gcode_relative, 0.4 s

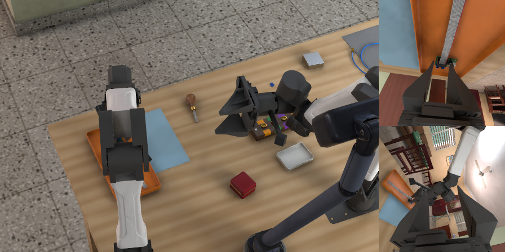R 259 14 224, 13 99 10, 3 -11 99, 62. L 429 220 33, 41 5 -91, -9 100 2, 32. Camera -565 448 1371, 57 -24 -78, -36 -93 3

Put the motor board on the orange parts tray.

T2 G91 G1 X-3.4 Y0.9 Z3.7 A0.2 B0.9 C0.0 S32.1
